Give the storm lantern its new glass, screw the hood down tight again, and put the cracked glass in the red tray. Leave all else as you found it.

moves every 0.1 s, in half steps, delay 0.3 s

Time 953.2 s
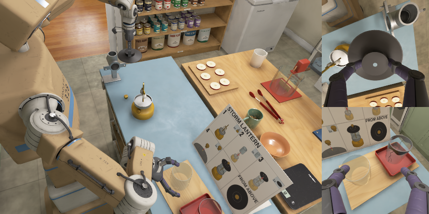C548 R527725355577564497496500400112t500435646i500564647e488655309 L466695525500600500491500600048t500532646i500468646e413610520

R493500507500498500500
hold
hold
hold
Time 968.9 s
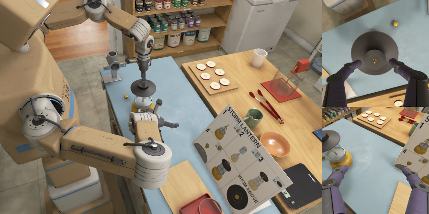C548 R513701414543564563583500444118t500432646i500567646e496629320 L487704478500600500492500600059t500538646i500462646e435619490

L417508576
L423532567
L436556557
L456580539
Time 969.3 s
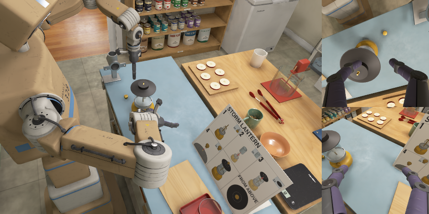C548 R512700415543564563583500444118t500432646i500567646e496629320 L473702492501600500492500600059t500538646i500462646e426613507

L476594518
L491600506
L496602501e520564489
L498602498
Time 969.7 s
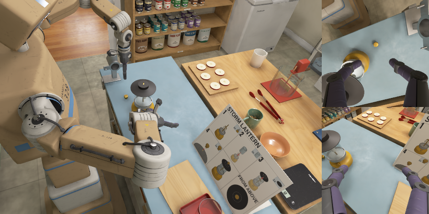C548 R512701415543565563583500444118t500432646i500567646e496629320 L461716502500600500492500600059t500538646i500462646e417620521

L498594498
L496578501
L498556500
L498528498
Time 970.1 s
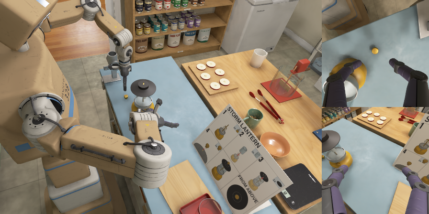C548 R513701415543565563583500444118t500432646i500567646e496629320 L461739502499600500492500600059t500538646i500462646e420634519

hold
hold
L498496500
L498498500
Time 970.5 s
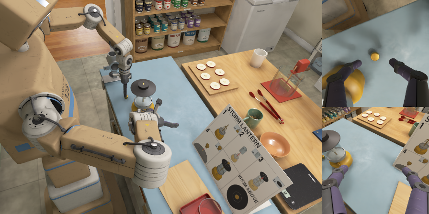C548 R512701415543565563583500444118t500432646i500567646e496629320 L461750502500600500492500600059t500538646i500462646e422643516

L500510500
L500524500
L500530500
L500528498
L498526498
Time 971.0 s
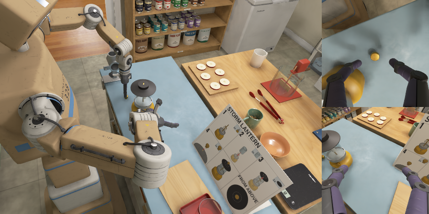C548 R512701415543565563583500444118t500432646i500567646e496629320 L461751503500600500492500600059t500538646i500462646e422644516

L496524499
L496514501
hold
hold
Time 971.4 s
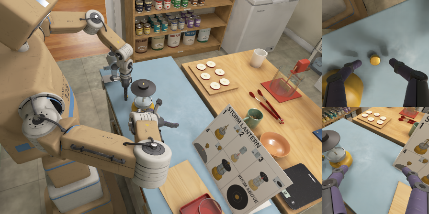C548 R513701415543565563583500444118t500432646i500567646e496629320 L461758502499600500492500600059t500538646i500462646e423649513

hold
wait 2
L500498498
L502498498
hold
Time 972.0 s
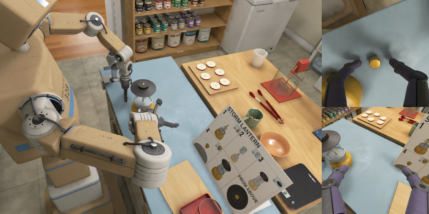C548 R513701415543565563583500444118t500432646i500567646e496629320 L461760502500600500492500600059t500538646i500462646e423651513

hold
L496496501
Lt500494500i500506500
Lt500488500i500512500
L496498501t500488500
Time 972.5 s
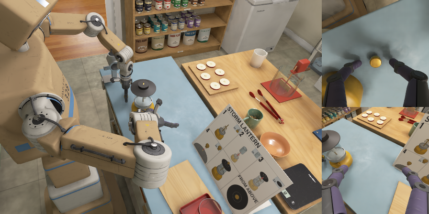C548 R513701415543565563583500444118t500432646i500567646e496629320 L462760502500600500492500600059t500538646i500462646e423651512

Lt500488500i500512500
Lt500488500i500511500
Lt500490500i500511500
Lt500496499i500506499
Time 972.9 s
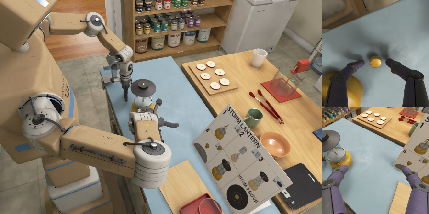C548 R512701415543565563583500444118t500432646i500567646e496629320 L462760502500600500492500600041t500529646i500471646e423651512

Lt500487495i500520492
Lt500476488i500535481
Lt500470484i500541475
R494498503505504503500
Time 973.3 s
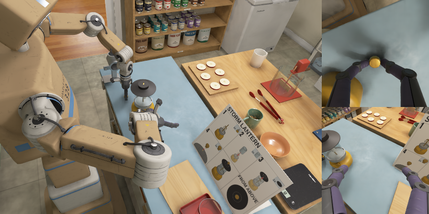C548 R513701415543565563583500444118t500432646i500567646e496629320 L462760502500600500492500600022t500518646i500480647e423651512

R483504509518522524500 Lt500476488i500535481
R472510517533542545500 L496494499t500482492i500527488
R465512522541552556500 L496478501500498500500t500488495i500520492
R461514524542552558500 L496458501500496500500
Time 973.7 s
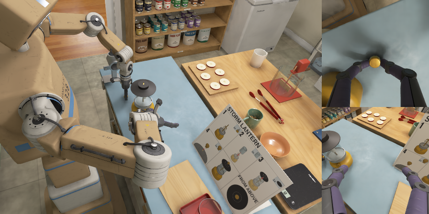C548 R512701415543564564582502443118t500432646i500567646e496630320 L462760502500600500492500600018t500516645i500482645e423651512

R461514524542552558500e503536520 L496432499500492500500t500487495
R459514525542552560500e503538518 L498406500500490500500t500485494i500522491
R459514525542550560500e501540516 L498392500500488500500t500482492i500527488
R461516524540548561500 L496386499500486500500t500479490i500531485
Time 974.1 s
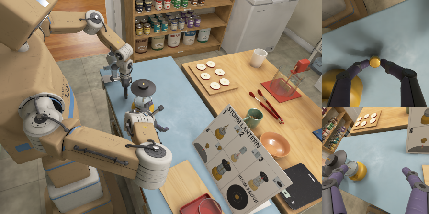C548 R506704419541563566549546426118t500432646i500567646e497636322 L462756502500600500490500600019t500517645i500482646e422648514

R461514524540548561500 L496384499500484502500t500476488i500535481
R463514524538548561500 L498384498498484502500t500473486i500538478
R461514522538546561500 L498384498498486502500t500471484i500541475
R461514522538548563500 L499384496500482502500e493424491
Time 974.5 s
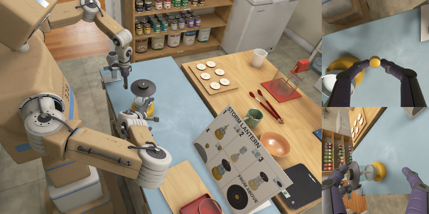C548 R498708425538561570491578438118t500432646i500567646e497645326 L462734502501600501481500598018t500517645i500482646e419634521

R461514524539546565500 L512390486500462502500e504420473
R461516524537546565500 L526400472498438502500e515424455
R463516522537546565500 L540428457498416500500e531446440
R463516522537546567500 L550456448500400500500e544472430
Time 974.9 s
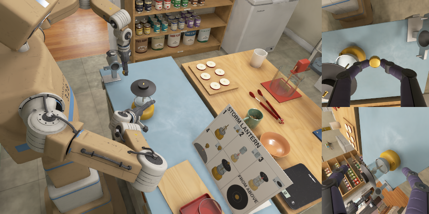C548 R490711430536558573437573474118t500432646i500567646e495657328 L462709502501600501469500595017t500516645i500482646e415619522

R464516526535544567500 L556482445500394500500e551498427
R466518528532540564500 L558496442498392500500e553512425
R473520533520524537500 L554502445498394500500e549520423
R478524538510506513500 L552502445500396498500e546524420
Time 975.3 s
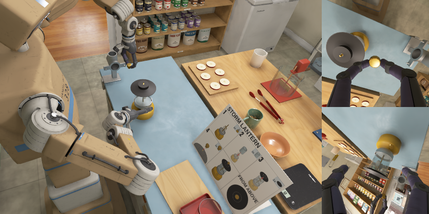C548 R483715435534556575409539512118t500432646i500567646e490669331 L469694496501600500428500570017t500516645i500482646e421607511

R490526542 L543502455502416498500e533520428
R499528545 L529502467500438498500
R507526541500498498500 L514498484500466498500
R508522537 L501498496
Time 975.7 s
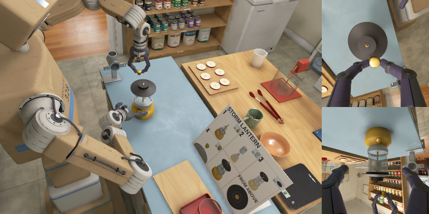C548 R477719442531554578407500538118t500432646i500567646e484678336 L482694484499600500400499496017t500516645i500482646e431610494

R503510522 Lt500474487i500539478
Lt500480491i500531484
Lt500486494i500523490
Lt500488495i500520492
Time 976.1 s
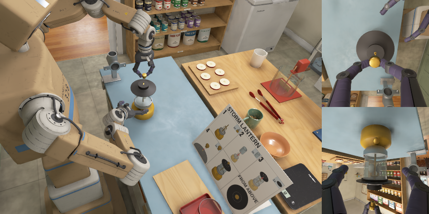C548 R478726452531553579407500536118t500432646i500567646e483681344 L488694477500600500409500458017t500516645i500482646e435612486

hold
R498498500 Lt500487495
L494498503
hold
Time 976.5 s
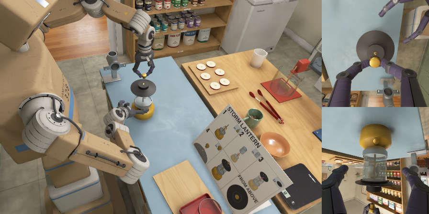C548 R478727453531553579407500536118t500432646i500567646e483681345 L488694477500600500409500458019t500517645i500482646e435612487

L492498501
L494498499
hold
hold
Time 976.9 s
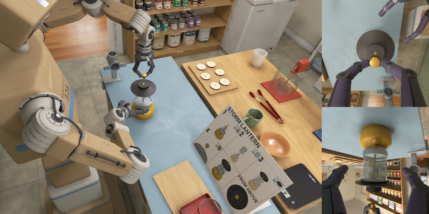C548 R478727453531553579407500536118t500432646i500567646e483681345 L488694478500600500409500458019t500517645i500482646e434612487

R502508514 L494514501
R509518531 L492530503
R515528546 L493536505
R519534556 L494532503
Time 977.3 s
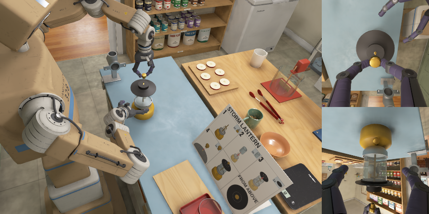C548 R478727453531553579407500536118t500432646i500567646e483681345 L488695478500600500409500458019t500517645i500482646e434612487

R519534554e486504555 L496518501
R516532548e486502553
R515526542
R512524539
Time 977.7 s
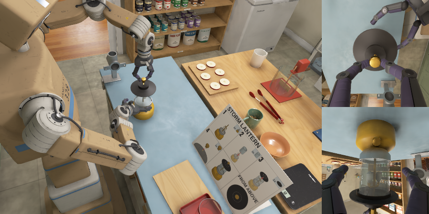C548 R482734464531553579407500536118t500432646i500567646e480682353 L487702478500600500409500458019t500518645i500482646e435617489

R512520535
R511516529
R504510515
hold
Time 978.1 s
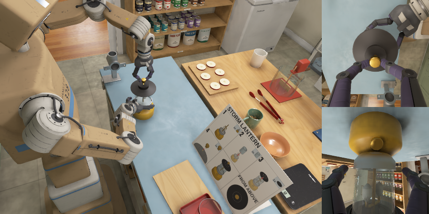C548 R486741473531553579407500536118t500432646i500567646e477683364 L487703478500600500409500458019t500518645i500482646e435617489

hold
hold
hold
hold
L495498497
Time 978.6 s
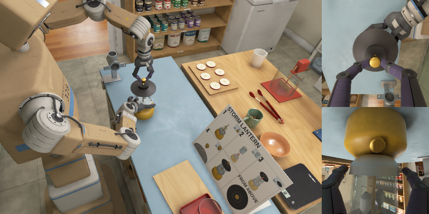C548 R487743477531553579407500536118t500432646i500567646e474684368 L487703478500600500409500458019t500518645i500482646e435617489

R499496496
hold
hold
R498498498
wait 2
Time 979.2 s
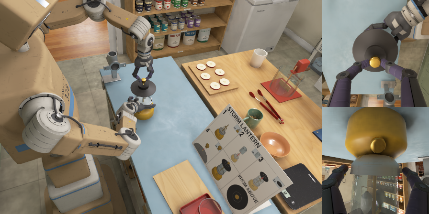C548 R487743476531553579407500536118t500432646i500567646e474684368 L487703478500600500409500458019t500518645i500482646e435617489

hold
L496500501
L494502501
L494504499
L496504499
L496504499
L496504499
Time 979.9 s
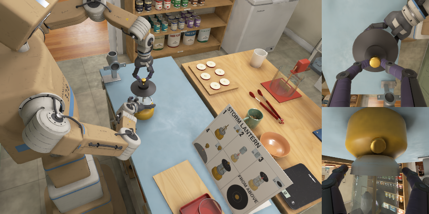C548 R487743476531553579407500536118t500432646i500567646e474684368 L487703478500600500409500458019t500517645i500482646e435618489

hold
L494502499t500485494i500522491
Lt500482492i500526488
Lt500479491i500530485
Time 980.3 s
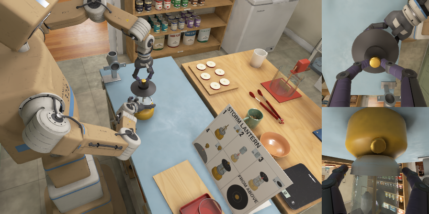C548 R487743476531553579407500536118t500432646i500567646e474684368 L488705478500600500409500458019t500518645i500482646e436619489

Lt500476488i500534481
Rt500512500i500487500 Lt500472485i500540476
L496502501t500471484i500541474
Rt500511500i500487500 L496502501500514500500i500541475
Rt500506500i500495500 L496502501500538500500
Rt500500501i500491501 L498502500500568500500t500472485
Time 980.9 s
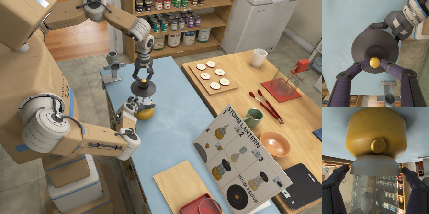C548 R487743476531553579407500536114t500434646i500565646e474684368 L487705478500600500409500458018t500517645i500482645e435619489

Rt500513502i500470499 L500502500500596500500
Rt500527500i500451492 L500502498500614500500
Rt500533498i500448489 L500502498502622500500e504498485
Rt500535497i500448487 L500502498502620500500
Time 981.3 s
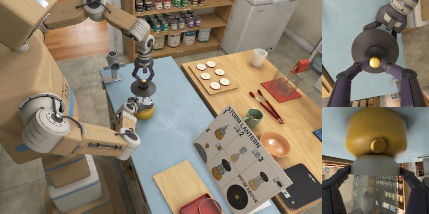C548 R487743476531553579407500536096t500443646i500556646e474684368 L488705478500600500401500485017t500516645i500482645e435618489

Rt500532497i500452489 L499502496500620500500e505508491
Rt500528498i500456492 L499502496500620500500e507516491
Rt500524499i500461494 L499502494500620500500
Rt500520500i500466496 L497502494500622500500e504508489
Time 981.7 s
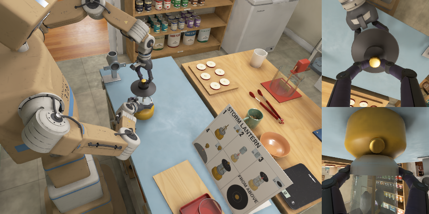C548 R487743476531553579407500536092t500444647i500552647e474684368 L488705478500600500425500566017t500516645i500482645e435615487

Rt500516500i500471497 L497502492500622500500
Rt500514500i500474498 L495502493500622500500e503506493
Rt500512501i500477499 L495502493502622500500e503508495
Ri500478499 L493502493500620500500e503506495
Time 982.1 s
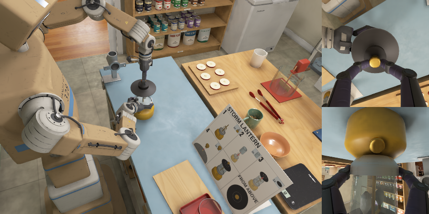C548 R487743476530553579407500536092t500444646i500553647e474684368 L489705478500600500515500599017t500516645i500482645e436616486

Rt500511501 L493502495500622500500e502506500
Rt500513501 L491502495500618500500e500504502
Rt500514501i500476499 L491502495500618500500e500502500
Rt500515501i500474499 L491502497500622500500e500502500
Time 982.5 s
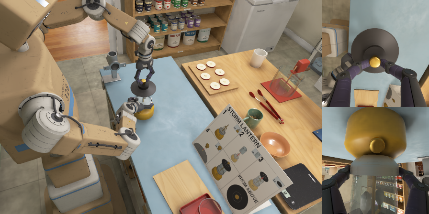C548 R487743476530553579407500536093t500443646i500553647e474684368 L489705477500600500587500549017t500516645i500483645e436616486

L490502500500622500500e500502502
Ri500473498 L490502500500622500500e502508502
L492502501500620500500e501506504
Rt500515500 L492502501500618500500e500500500
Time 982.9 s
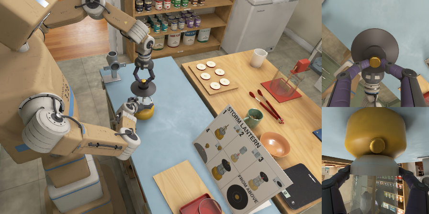C548 R487743476530553579407500536093t500443646i500553647e474684368 L488705477500600500593500464017t500516645i500483645e435615486

L492502503500618500500e500500500
L494502503500620500500e502502498
L496502503500620500500
Rt500514501i500474499 L496502503500592500500
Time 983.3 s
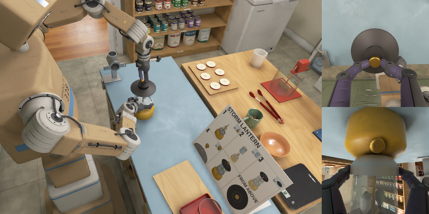C548 R487743476530553579407500536093t500443646i500553646e474684368 L487705477500600500530500405017t500516645i500483645e435614487

L496502501500546500500
hold
hold
L498502498500498500500t500478490i500533483
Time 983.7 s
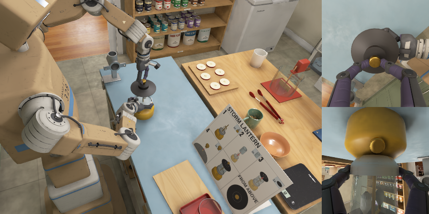C548 R487743476530553579407500536093t500443646i500553646e474684368 L487705478500600500457500410017t500516645i500483645e434612487

L498500498500496500500t500492497i500512496
L500500498500496500500t500501500i500499500
L500498498500492500500t500503500i500497500
L500498498500474500500t500504500i500496500
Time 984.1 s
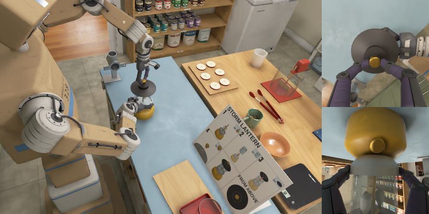C548 R487743476530553579407500536093t500443646i500553647e474684368 L487705478500600500456500410018t500517645i500482645e434612487

L500496498500450500500t500508500i500493500
L500496498500420500500t500508501i500494501
L498496498500396500500
L495498497500382500500t500502501
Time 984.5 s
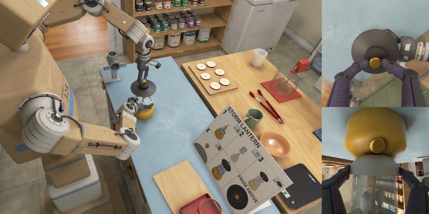C548 R487743476530553579407500536093t500443646i500553646e474684368 L487705478500600500470500404025t500521645i500479646e435612487

L495498497500382500500
L496498499500384500500
L496498499500384500500
L496498499500384500500e505510491
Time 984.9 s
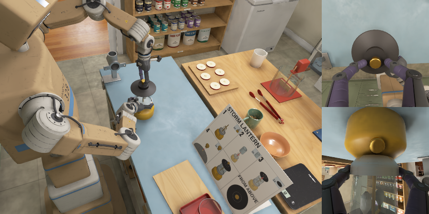C548 R487743476530553579407500536093t500443646i500553646e474684368 L488705477500600500547500412037t500528646i500474647e435616488

L496498499500384502500e502500489
L495496497500382500500e503502491
L496496499500382500500e503502491
L496498499500384500500e503502491
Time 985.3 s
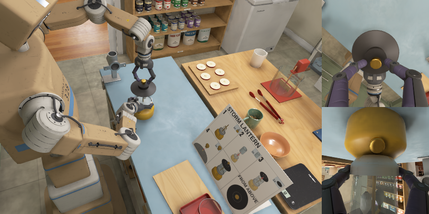C548 R487743476530553579407500536093t500443646i500553646e474684368 L488705478500600500598500480037t500527646i500474647e436620489

L496498499500382500500e503506493
L496498499500380500500e503504493
L496498499500384500500e503500491
L495498497500382500500e501502496
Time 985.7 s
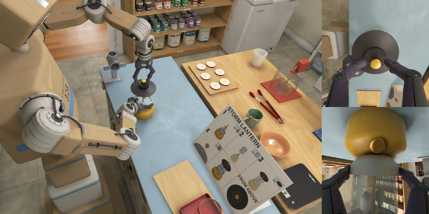C548 R487743476530553579407500536093t500443646i500553646e474684368 L488705478500600500577500564037t500527646i500474647e436620488

L496498499500384500500e501504496
L496498499500384500500e502508498
L498496498500384500500e503508493
L496496499500380500500e501502496
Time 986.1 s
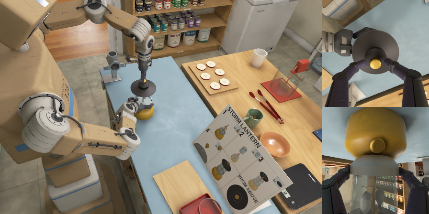C548 R487743476530553579407500536093t500443646i500553647e474684368 L488705478500600500498500600037t500527646i500474647e436620488

L496498499500380500500e501502496
L496498499500380500500e501502496
L496498499500382500500e501502496
L496498499500380498500e502504498
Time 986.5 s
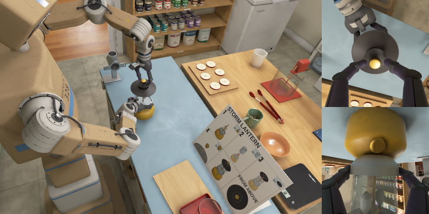C548 R487743476530553579407500536093t500443646i500553646e474684368 L488705478500600500421500562037t500527646i500474647e436620488

L498498498500390498500
L496498499500434500500
L496498499500476500500
hold
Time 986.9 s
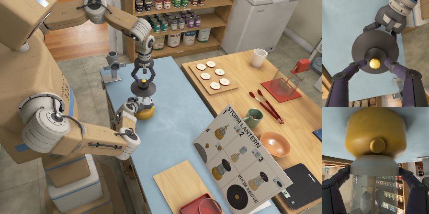C548 R487743476530553579407500536093t500443646i500553646e474684368 L488705478500600500403500477037t500527646i500474647e436620488

hold
Lt500494500i500506500
Lt500496499i500504499
Lt500487496i500519494
Lt500495500i500505500
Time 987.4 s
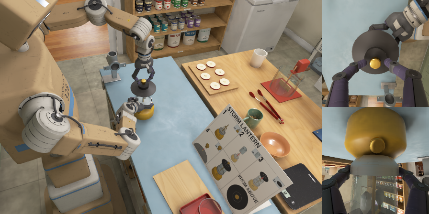C548 R487743476530553579407500536093t500443646i500553646e474684368 L488705478500600500409500458037t500527646i500474647e436621488

hold
L493496497t500495499i500508498
Lt500483492i500526487
Lt500473485i500541475
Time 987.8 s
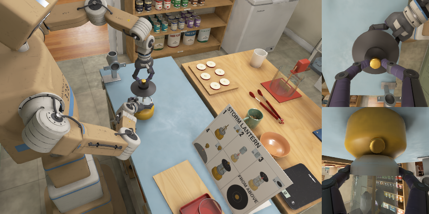C548 R487743476530553579407500536093t500443646i500553646e474684368 L488705478500600500409500458021t500519645i500482645e436621488

L496498499500504500500i500541474
L496498499500526500500t500473486i500542475e501492492
L496498499500552500500i500541475
L496498499500582500500
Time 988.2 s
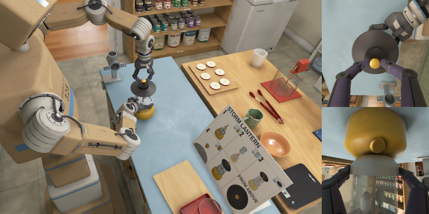C548 R487743476530553579407500536093t500443646i500553646e474684368 L488705478500600500409500458018t500517645i500482645e436621489

L496498499500606500500
L495498497500618500500
L495498497500618500500
L495498497500620500500
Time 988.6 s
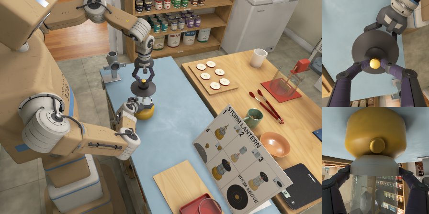C548 R487743476530553579407500536093t500443646i500553646e474684368 L488705478500600500400500494018t500517644i500483645e436619488

L495498497500618500500e503500491
L495498497500616500500e503508495
L496498499500620500500e503508495
L494498499502618500500e503508495
